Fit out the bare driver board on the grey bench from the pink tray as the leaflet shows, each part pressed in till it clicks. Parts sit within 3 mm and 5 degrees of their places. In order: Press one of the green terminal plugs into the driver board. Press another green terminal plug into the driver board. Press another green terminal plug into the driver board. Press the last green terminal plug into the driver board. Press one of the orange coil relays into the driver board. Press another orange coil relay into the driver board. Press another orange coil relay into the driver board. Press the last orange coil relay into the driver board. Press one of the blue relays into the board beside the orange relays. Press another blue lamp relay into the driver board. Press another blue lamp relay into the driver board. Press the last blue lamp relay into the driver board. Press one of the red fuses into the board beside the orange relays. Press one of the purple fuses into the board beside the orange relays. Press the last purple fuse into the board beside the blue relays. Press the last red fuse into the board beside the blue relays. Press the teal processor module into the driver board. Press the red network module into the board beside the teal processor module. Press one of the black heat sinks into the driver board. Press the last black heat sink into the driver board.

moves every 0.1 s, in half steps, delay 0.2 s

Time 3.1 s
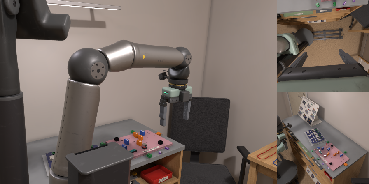C515 R539584469500600500578500562110e472527408

hold
B500496500
B500486500
B500472500
B500460500
B500450500
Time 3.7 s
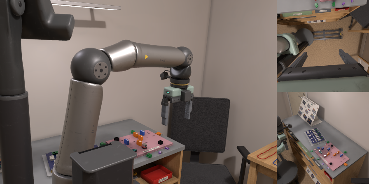C515 R544584472500600500578500562110e477527412

B499444500
B499440500
B500441500
B500445500
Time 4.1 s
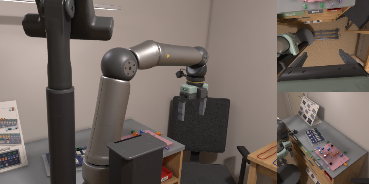C515 R563584487500600500578500562110e496527427

B500452500
B500462500
B500474500
B500487500
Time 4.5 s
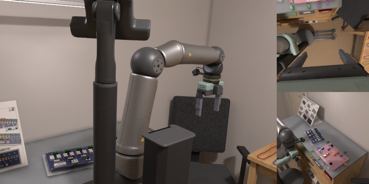C515 R581584501500600500578500562110e513527441

hold
hold
hold
hold
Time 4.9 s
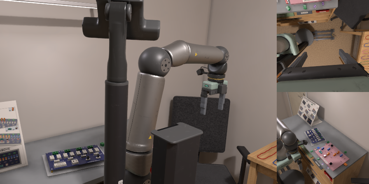C515 R583584503500600500578500562110e516527443

hold
R495500506502504501500
R487500518503510502500
R468500539506522505500
R450502560511536506500
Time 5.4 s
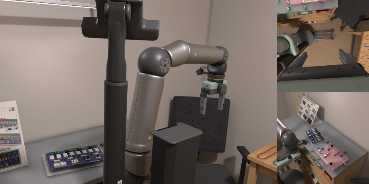C515 R582584504499600501580500560110e515527443

R435506579512546507500
R428510589514552505500
R424520593508556503500
R423530592502556501460
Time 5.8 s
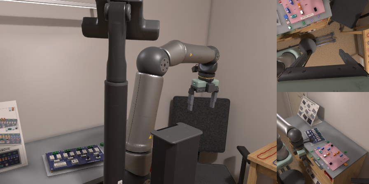C515 R570585519497599510594500534110e514527444

R423544595497556500460
R424552593494556501460
R424564593497556500460
R424574593500558500500
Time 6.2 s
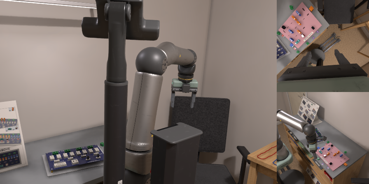C515 R553593540501599510600500492070e515529454

R423582592507558498500
R424588593513556492500
R424590593522556484500e473524562
R426590595530556477500
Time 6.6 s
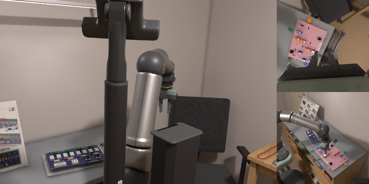C515 R536610561507599510587499450030e513534470

R426586592533554467500
R425580589534554458500
R429570587531550453500
R436558585525548454500e382612599
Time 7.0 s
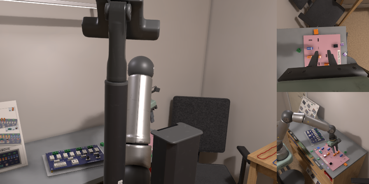C515 R519630582534591522558498418030e497544487

R441550578520544457500e403632595
R449542567514540465500
R461534551508532476500
R477528530502518487500
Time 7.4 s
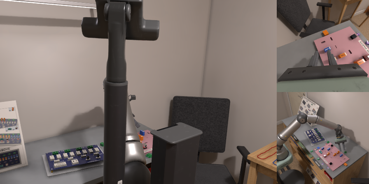C515 R505643599568571517525499403030e476572508

R492516514500508493500
R499506504
R502504501500500500500
hold
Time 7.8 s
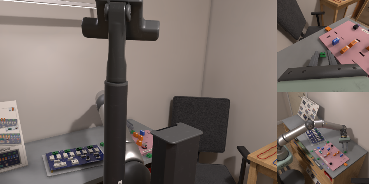C515 R500648605576564509512500401030e472586514

hold
hold
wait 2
R500510500
R499518502500502500500
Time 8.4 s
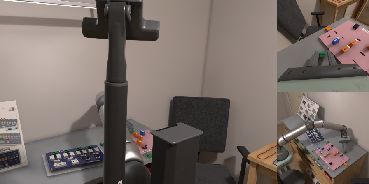C515 R500648605576564509512500401030e472586514

R499522502
R502520501
R500516500
R500510500
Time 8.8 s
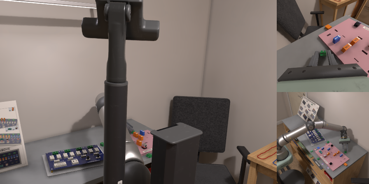C515 R500652605576564509511500401030e472588515

R500504500
R500502500
R500502500500500500470
hold
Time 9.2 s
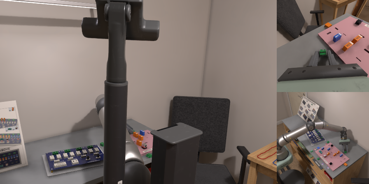C515 R500654606576564509511500401030e472589516

hold
hold
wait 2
R500486500
R497472498499498502500
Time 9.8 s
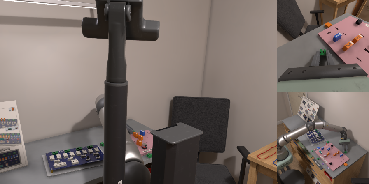C515 R500654606576564509511500401021e472589516

R487452488498490509500
R475436474498482516500
R455420453494468525500
R440416440489458534500
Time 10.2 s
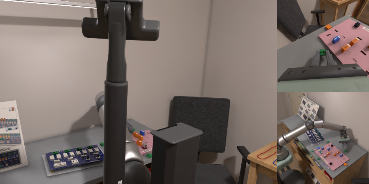C515 R498646604573568512517500401021e473576510

R432414431484452538500
R429420429481450538500
R429436429475450536500e563426433
R429450429472450534500
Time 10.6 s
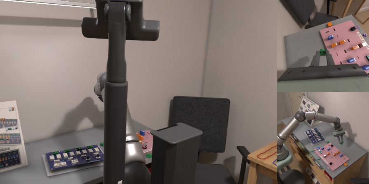C515 R485628590547585525549500413021e482549489

R427472430469450531500
R426490429465448529500
R427500430462448524500
R429502429459448521500
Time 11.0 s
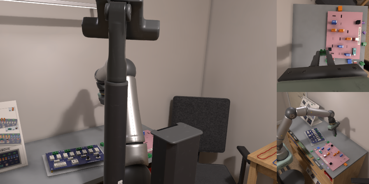C515 R468618574515597518579500438021e492540480

R427502430458448519500
R429502431458450513500
R429502429456450509500
R426504429454448505500
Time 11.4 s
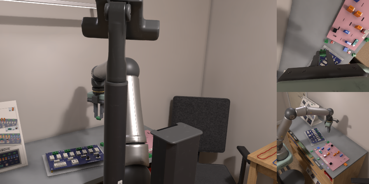C515 R452618558498600491597499474021e492543484

R427504430456448499500e461552555
R427508430456448495500
R433522432459452491500
R439542439463456489500
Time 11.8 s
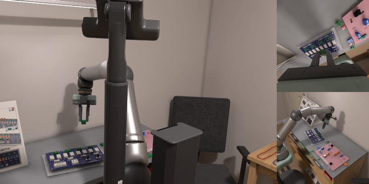C515 R436618542507591459599499514021e483553495

R455564456474468491500
R472580474485482494500
R488580489492492497500
R497572498
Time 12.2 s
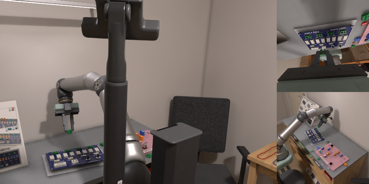C515 R424629530527578444591499542021e471566502

R500546500
R500520500
R500508500
hold
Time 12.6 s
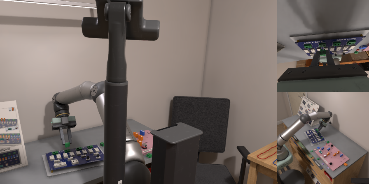C515 R423642529529577442590500544021e469570504

R502502501
hold
hold
hold
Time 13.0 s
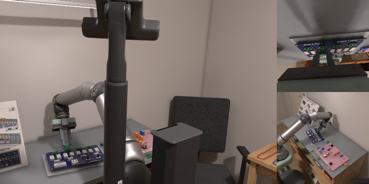C515 R423643529529577443590500544021e469570504

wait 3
R498506499
R498512499499498502500
R500512497
R501510498
R501512498
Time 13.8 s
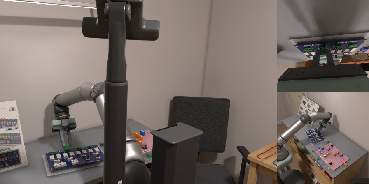C515 R423645529529577442589500545021e469570504

R501516498
R501518496
R502522494
hold
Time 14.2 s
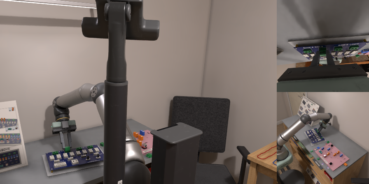C515 R423647529528577443589501545021e469571505

hold
R501512496
R500504497500500500500
R500500500
R500496500
hold
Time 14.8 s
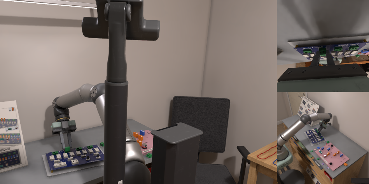C515 R423647529529577442589500545021e469571505

hold
R499494502500500500513
hold
hold
